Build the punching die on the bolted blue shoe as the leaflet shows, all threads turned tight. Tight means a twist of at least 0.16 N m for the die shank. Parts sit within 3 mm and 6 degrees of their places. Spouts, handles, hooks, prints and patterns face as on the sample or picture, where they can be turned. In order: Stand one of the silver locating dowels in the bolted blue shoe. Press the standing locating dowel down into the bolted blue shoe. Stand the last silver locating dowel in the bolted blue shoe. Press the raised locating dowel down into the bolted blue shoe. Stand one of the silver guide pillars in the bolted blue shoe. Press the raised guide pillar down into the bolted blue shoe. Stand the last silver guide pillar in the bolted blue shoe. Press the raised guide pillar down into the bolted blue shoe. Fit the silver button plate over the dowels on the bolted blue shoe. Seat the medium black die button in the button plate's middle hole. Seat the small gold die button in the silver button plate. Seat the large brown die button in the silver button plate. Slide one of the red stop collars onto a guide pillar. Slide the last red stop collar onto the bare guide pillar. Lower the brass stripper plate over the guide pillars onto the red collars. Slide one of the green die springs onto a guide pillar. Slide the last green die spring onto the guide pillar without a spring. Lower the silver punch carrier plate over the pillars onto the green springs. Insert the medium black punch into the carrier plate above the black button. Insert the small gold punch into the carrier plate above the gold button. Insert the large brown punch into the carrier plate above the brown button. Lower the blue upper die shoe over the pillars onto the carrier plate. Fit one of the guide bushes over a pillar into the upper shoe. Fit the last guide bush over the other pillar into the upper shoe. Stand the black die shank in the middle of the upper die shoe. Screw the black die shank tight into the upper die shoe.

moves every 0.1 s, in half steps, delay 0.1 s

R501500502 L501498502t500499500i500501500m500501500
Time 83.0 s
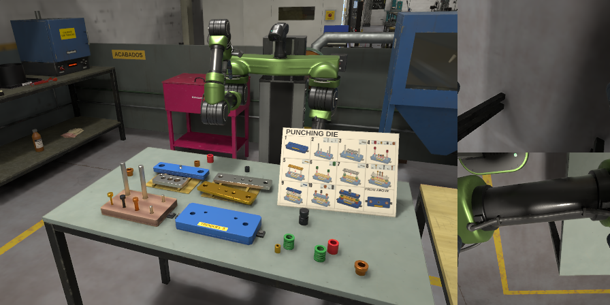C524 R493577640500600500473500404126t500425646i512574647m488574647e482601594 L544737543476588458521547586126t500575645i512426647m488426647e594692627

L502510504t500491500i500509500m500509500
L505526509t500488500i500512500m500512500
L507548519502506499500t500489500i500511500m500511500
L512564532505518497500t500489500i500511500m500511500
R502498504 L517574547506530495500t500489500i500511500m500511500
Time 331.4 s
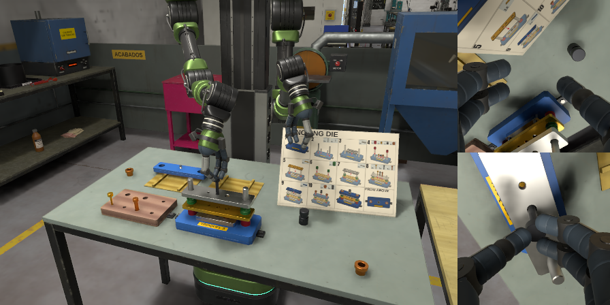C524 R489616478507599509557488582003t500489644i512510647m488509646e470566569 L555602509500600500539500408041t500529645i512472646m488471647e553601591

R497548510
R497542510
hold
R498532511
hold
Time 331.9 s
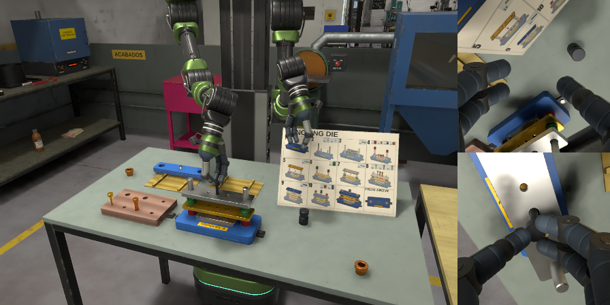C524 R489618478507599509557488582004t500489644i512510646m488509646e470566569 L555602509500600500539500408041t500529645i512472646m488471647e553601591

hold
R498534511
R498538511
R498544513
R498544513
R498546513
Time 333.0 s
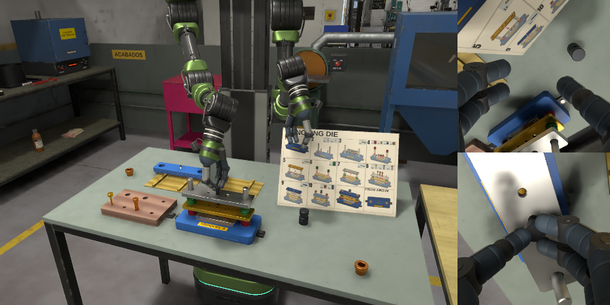C524 R489623478507599509557488582004t500489644i512510646m488509646e470567570 L555602509500600500539500408041t500529645i512472646m488471647e553601591

hold
hold
R498530513
R497534516
R497538516
R498540513
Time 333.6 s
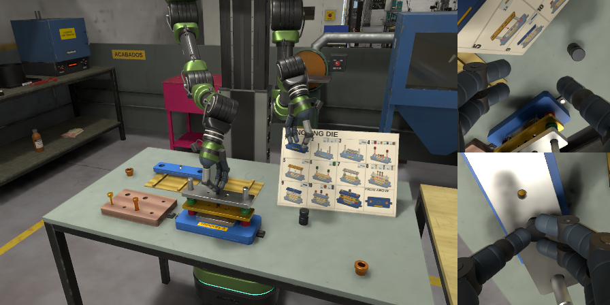C524 R489624478507599509557488582004t500489644i512510646m488509646e470567570 L555602509500600500539500408041t500529645i512472646m488471647e553601591

R498542513
R498542513
R498546513
R498550513
hold
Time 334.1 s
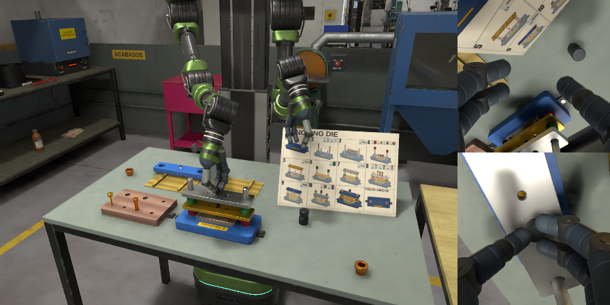C524 R489625479507599508557489582004t500489644i512510646m488509646e470567570 L555602509500600500539500408041t500529645i512472646m488471647e553601591

R498550513
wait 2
R498538511t500503500i500496499m500496500
R499524509t500501500i500498500m500499500
R499512504t500499500i500501500m500501500
R499500504t500497500i500502500m500502500
R499496504t500496500i500504500m500504500
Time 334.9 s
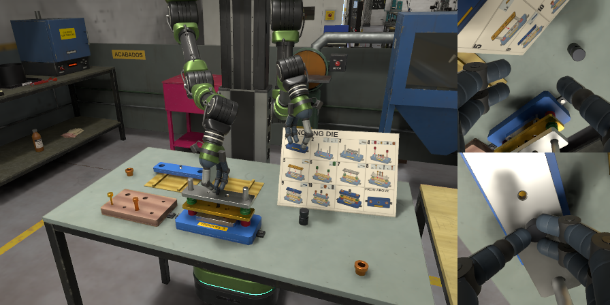C524 R489625478507599509557488581005t500489643i512511646m488510645e470567570 L555602509500600500539500408041t500529645i512472646m488471647e553601591

R499492504t500495501i500505501m500505501
R501488504t500492502i500509501m500509501
R499484504i500508501
Rt500496501i500504500
hold
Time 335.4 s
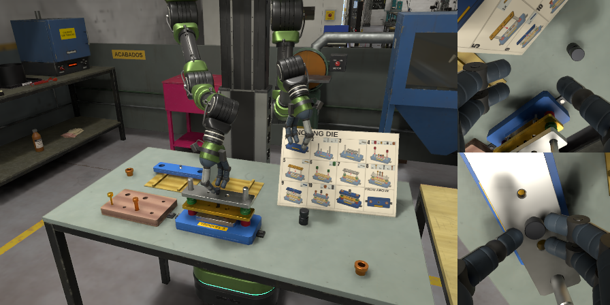C524 R489624478507599510557487581021t500481645i512519647m488518646e470567570 L555602509500600500539500408041t500529645i512472646m488471647e553601591

hold
hold
hold
R499504503497496503500
R499508503493494505500
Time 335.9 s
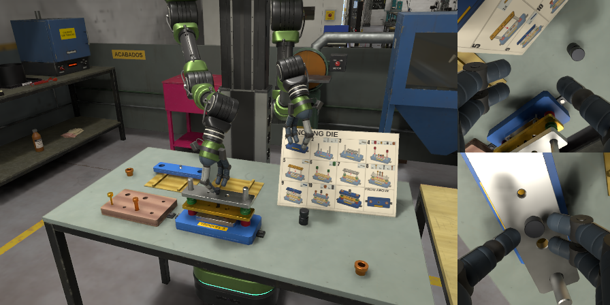C524 R489623478507599510557487581023t500480645i512520647m488520646e470567570 L555602508500600500539500408041t500529645i512472646m488471647e553601591

R499514503
R497516503
R497518503
R497518503
R499512503
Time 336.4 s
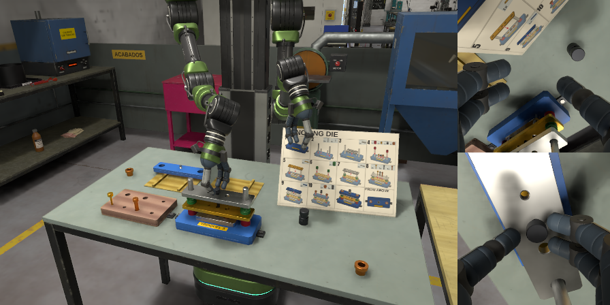C524 R489626478505600508555491583023t500480645i512520647m488520646e471568572 L555602509500600500539500408041t500529645i512472646m488471647e553601591

hold
hold
hold
Rt500503500i500496500m500497500
Rt500504500i500495500m500496500
Rt500504500i500495500
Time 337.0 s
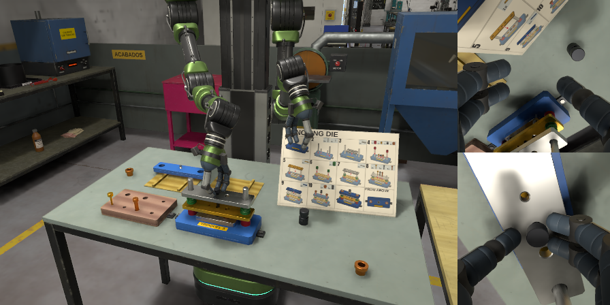C524 R489628478505600508555491583021t500481645i512518647m488519646e471568572 L555602509500600500539500408041t500529645i512472646m488471647e553601591

Rt500504500i500495500m500496500
Rt500504501i500500499m500496501
Rt500504500i500500499m500496500
Rt500502500i500501500m500495500
Ri500499500m500499500
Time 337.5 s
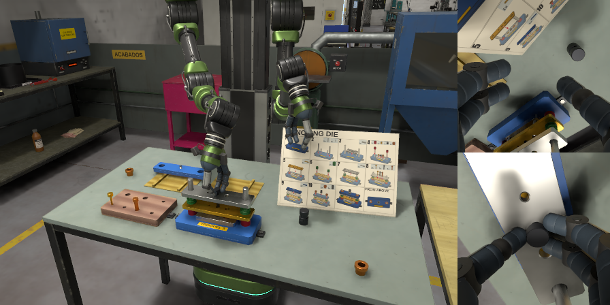C524 R489628478505600508555491583012t500486646i512517647m488514647e471568572 L555602509500600500539500408041t500529645i512472646m488471647e553601591

Rt500506497i500495498m500495498
Rt500511496i500491497m500492497
Rt500511495
Rt500510496m500492497
Ri500492497
Rt500510496
Ri500491497
Rm500492497
Rt500511496
Rm500491496
Rt500511495i500490497
hold
Rt500512495
Ri500490496
hold
R498492505i500489496m500491496
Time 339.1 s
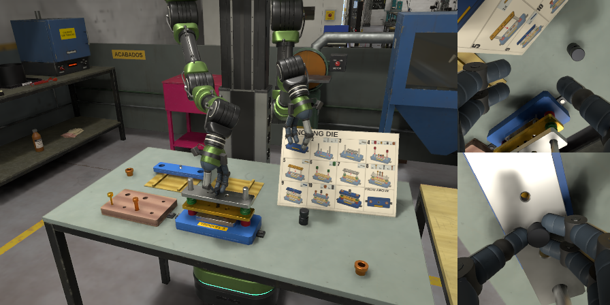C524 R489628478505600508555491583008t500488645i512515646m488512646e471568572 L555602509500600500539500408041t500529645i512472646m488471647e553601591

R498482505t500513494m500490496
R499472503
R499462503
R499458503
R499456504
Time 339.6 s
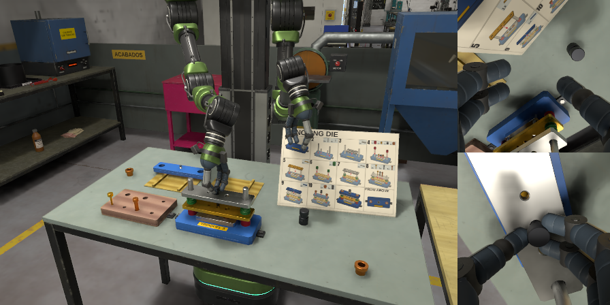C524 R489625478505600508555491583008t500488645i512516646m488511646e470569572 L555602508500600500539500408041t500529645i512472646m488471647e553601591

R499452503
R499452503
R499454503
R499458503
R499460503i500488495
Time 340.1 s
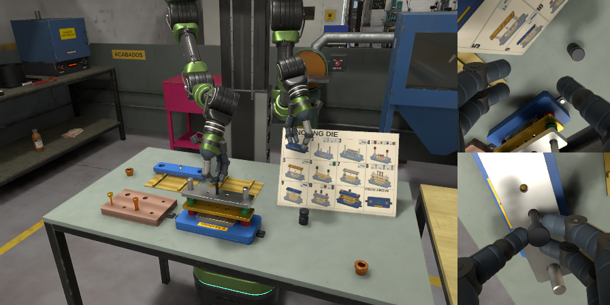C524 R489618478505600508555491583008t500488645i512516646m488511646e471568572 L555602508500600500539500408041t500529645i512472646m488471647e553601591

R498462505
R496466506
R496470506500504500500
R496474506
R498484507
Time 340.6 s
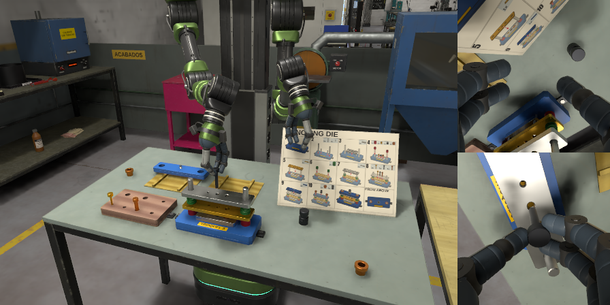C524 R489610478505600508555491583008t500488644i512516646m488511646e471567571 L555602509500600500539500408041t500529645i512472646m488471647e553601591

hold
hold
hold
hold
R498516501
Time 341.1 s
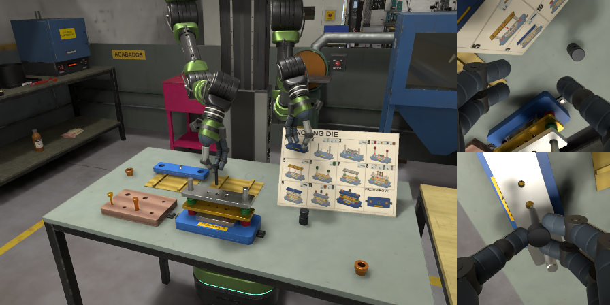C524 R489608479505600507556491582008t500488644i512516646m488511646e471567571 L555602509500600500539500408041t500529645i512472646m488471647e553601591

R499532498
R499540498
R500536500
R500528500
R499522503
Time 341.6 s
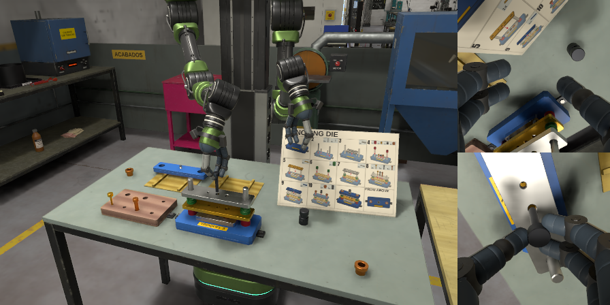C524 R489614478505600508556491582008t500488644i512516646m488511646e471567571 L555602509500600500539500408041t500529645i512472646m488471647e553601591

R499518503
R498516505
R498510505t500512496i500487495
R498506505
hold
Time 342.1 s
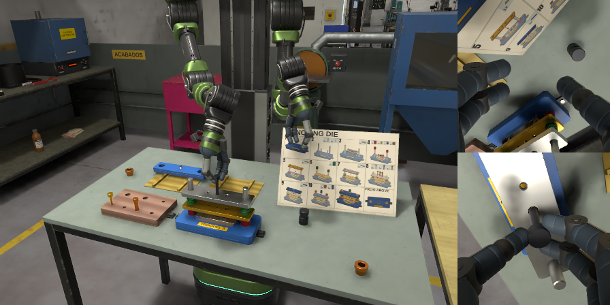C524 R489617478505600507556491582008t500488645i512515646m488511646e471568571 L555602509500600500539500408041t500529645i512472646m488471647e553601591

hold
hold
hold
Rt500509496i500490496m500493497
Rt500503499i500497499m500498499
Rt500499500i500501500m500501500
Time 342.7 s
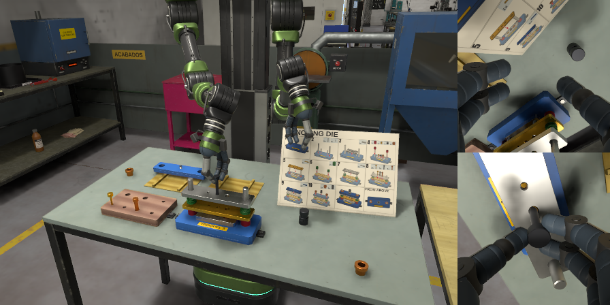C524 R489617478505600507556491582008t500488645i512516646m488511646e471568571 L555602509500600500539500408041t500529645i512472646m488471647e553601591

Rt500498500i500502500m500502500
Rt500497500i500503500m500503500
Rt500497500i500503500m500504500
hold
Rt500497500i500501500
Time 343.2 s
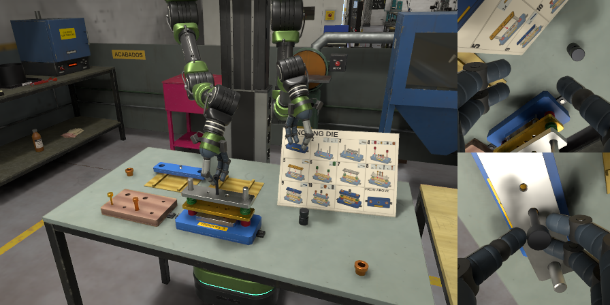C524 R489618478505600508556491582016t500484645i512520646m488515646e471568571 L555602508500600500539500408041t500529645i512472646m488471647e553601591

Rt500497500i500498500m500502500
hold
R499496503
R497490503501500497500t500499500m500501500
R497482503503502497500m500501500
R497474503m500501500
R498474505503500497500m500501500
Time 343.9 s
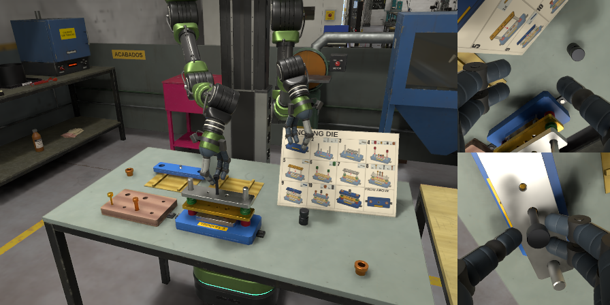C524 R489617478505600508556491582020t500481645i512518646m488518646e471568571 L555602509500600500539500408041t500529645i512472646m488471647e553601591

R498480505
hold
hold
hold
hold
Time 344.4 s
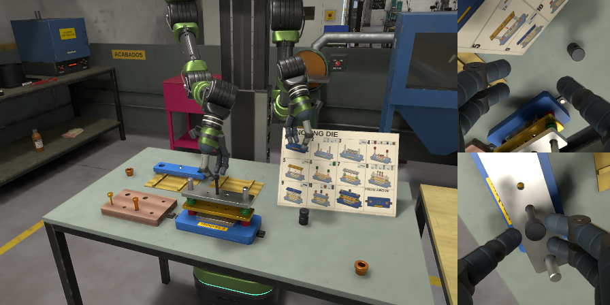C524 R489613478507599510556488582021t500481645i512518646m488519646e470567570 L555602509500600500539500408041t500529645i512472646m488471647e553601591

R497496503t500504500i500496500m500497500
R497496503503502501500
Rt500504500i500496500
Rt500504500i500496500m500497500
R499498503500500500500t500504500i500496500m500497500
Rt500504500i500496500m500497500
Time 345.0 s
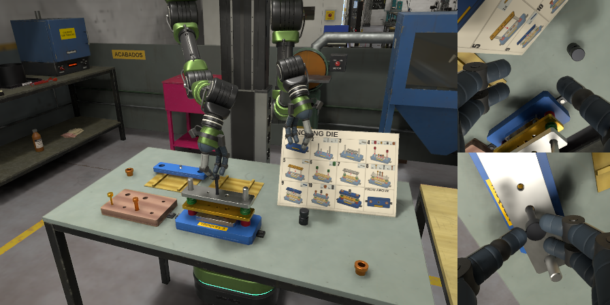C524 R489613478507599511557487581011t500486645i512513646m488515646e470566570 L555602509500600500539500408041t500529645i512472646m488471647e553601591

R497502503t500504500i500496500m500497500
R497506503t500504500i500496500m500497500
R497512503t500499500i500501500m500497501
R498520505m500497501
R496526506t500503499i500496499m500499500
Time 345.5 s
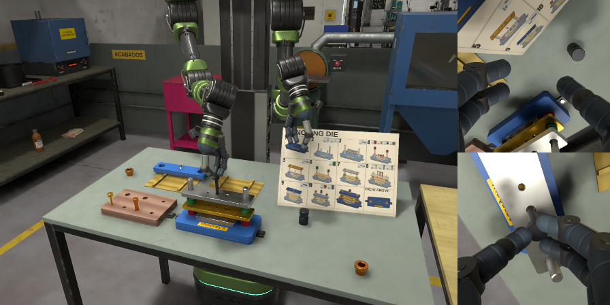C524 R488613478507599510557488581005t500489645i512511647m488512647e470566570 L555602509500600500539500408041t500529645i512472646m488471647e553601591

R496534506t500506498i500494498m500498498
R496538506i500495499
R496542506
R496548506t500506498i500493498m500496499
R496552506
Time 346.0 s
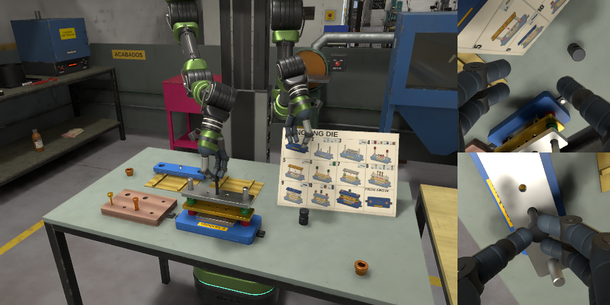C524 R488616478507599510557488581005t500490644i512512646m488513646e470566569 L555602509500600500539500408041t500529645i512472646m488471647e553601591

R498554505t500507498i500492498m500494499
R498552507
R497546510t500509497i500490497m500493498
R497538510
Rt500510496i500489497m500492498
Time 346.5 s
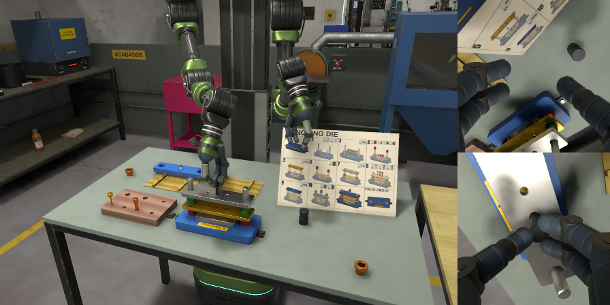C524 R488620478507599510557488581004t500491644i512512646m488513646e470566569 L555602509500600500539500408041t500529645i512472646m488471647e553601591

Rt500511495i500488496m500491497
hold
Rt500512495i500487495m500490496
R496530508
R496534508
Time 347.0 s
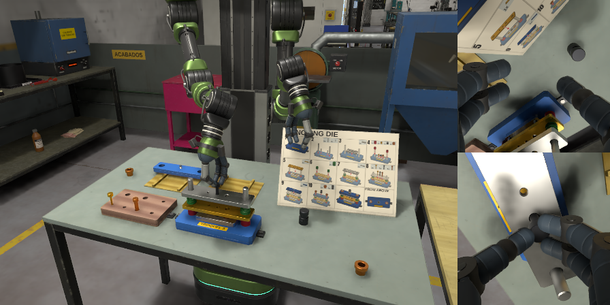C524 R488621478507599510557488581004t500492644i512512646m488513646e470566569 L555602509500600500539500408041t500529645i512472646m488471647e553601591

R496538508
R498540507
R498540507
R498540507
R496540508
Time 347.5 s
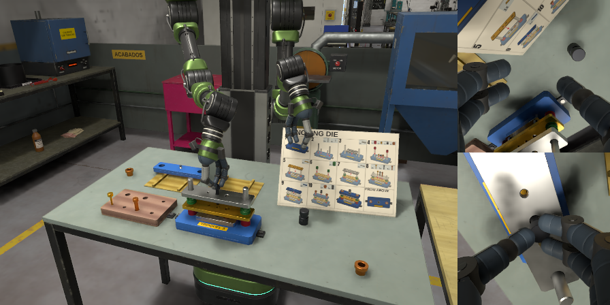C524 R488622478507599510557488581004t500492644i512513646m488514646e470566569 L555602509500600500539500408041t500529645i512472646m488471647e553601591

hold
hold
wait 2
R496530508
R496534508
R496538508
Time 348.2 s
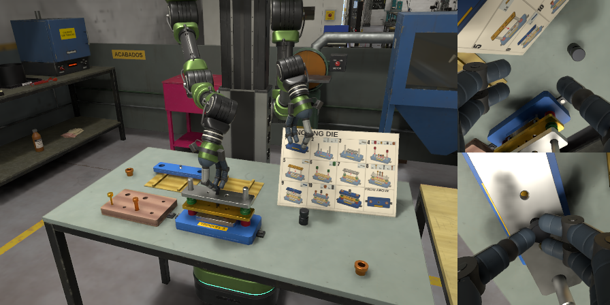C524 R488624478507599510557488581004t500492643i512513646m488514646e470566569 L555602509500600500539500408041t500529645i512472646m488471647e553601591

R496540508
R496540508
R496540508
R496544508
R496542508
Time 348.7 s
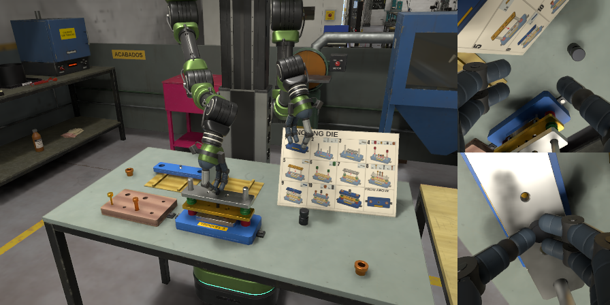C524 R488626478507599510557488581004t500493643i512513646m488514646e470566569 L555602509500600500539500408041t500529645i512472646m488471647e553601591

R496538508
hold
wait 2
R497540510
R497546510
hold
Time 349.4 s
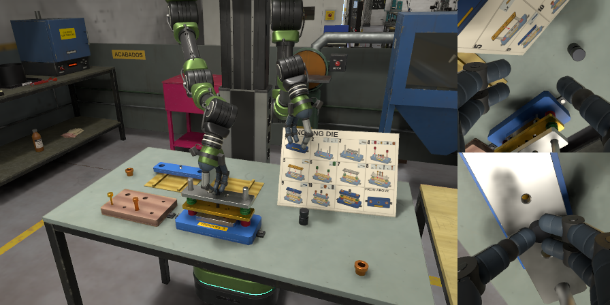C524 R488627478507599510557488581004t500493643i512513646m488514646e470565569 L555602509500600500539500408041t500529645i512472646m488471647e553601591

hold
hold
hold
R497534510t500505498i500492499m500494499
R498522507t500499500i500499500m500499500
R498508505t500498500i500501500m500501500
